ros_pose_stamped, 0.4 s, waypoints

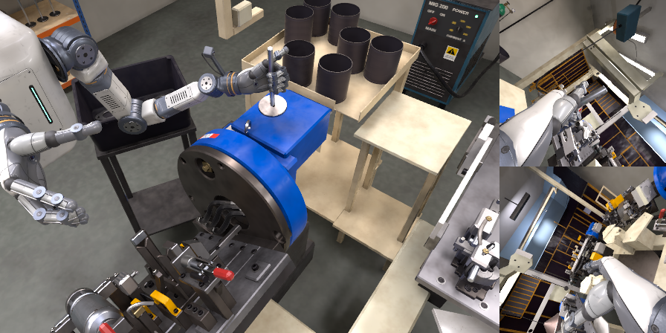R 517 -57 1530, 80 60 9, 60 -78 -18, 96, tips 15 -12 123, 21 106 124, 4 106 125, -13 107 122, -28 104 102. L 462 469 1320, 95 -25 19, -22 -96 -17, 0, tips 63 -97 79, 22 -43 67, 5 -45 64, -12 -43 59, -29 -43 55. Camera 893 -164 1887, -44 50 -75, 77 63 -3
right_pose: {position: {x: 0.5167, y: -0.0566, z: 1.5297}, orientation: {x: -0.658, y: -0.154, z: -0.676, w: 0.294}}
right_gripper: {position: 0.0960}
right_thumb: {thumb_x: 0.0149, thumb_y: -0.0120, thumb_z: 0.1231}
right_index: {index_x: 0.0211, index_y: 0.1056, index_z: 0.1242}
right_middle: {middle_x: 0.0039, middle_y: 0.1063, middle_z: 0.1253}
right_ring: {ring_x: -0.0126, ring_y: 0.1067, ring_z: 0.1216}
right_little: {little_x: -0.0281, little_y: 0.1043, little_z: 0.1022}
left_pose: {position: {x: 0.4616, y: 0.4690, z: 1.3196}, orientation: {x: 0.621, y: -0.137, z: 0.771, w: 0.030}}
left_gripper: {position: 0.0000}
left_thumb: {thumb_x: 0.0630, thumb_y: -0.0975, thumb_z: 0.0786}
left_index: {index_x: 0.0220, index_y: -0.0430, index_z: 0.0666}
left_middle: {middle_x: 0.0049, middle_y: -0.0445, middle_z: 0.0642}
left_ring: {ring_x: -0.0120, ring_y: -0.0428, ring_z: 0.0588}
left_little: {little_x: -0.0286, little_y: -0.0426, little_z: 0.0552}

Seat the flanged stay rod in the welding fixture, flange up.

right_pose: {position: {x: 0.5164, y: -0.0572, z: 1.5297}, orientation: {x: -0.658, y: -0.154, z: -0.676, w: 0.294}}
left_pose: {position: {x: 0.4715, y: 0.4452, z: 1.3378}, orientation: {x: 0.640, y: -0.248, z: 0.724, w: -0.064}}
left_thumb: {thumb_x: 0.0645, thumb_y: -0.0957, thumb_z: 0.0802}
left_index: {index_x: 0.0220, index_y: -0.0429, index_z: 0.0624}
left_middle: {middle_x: 0.0049, middle_y: -0.0460, middle_z: 0.0606}
left_ring: {ring_x: -0.0128, ring_y: -0.0439, ring_z: 0.0560}
left_little: {little_x: -0.0286, little_y: -0.0426, little_z: 0.0542}
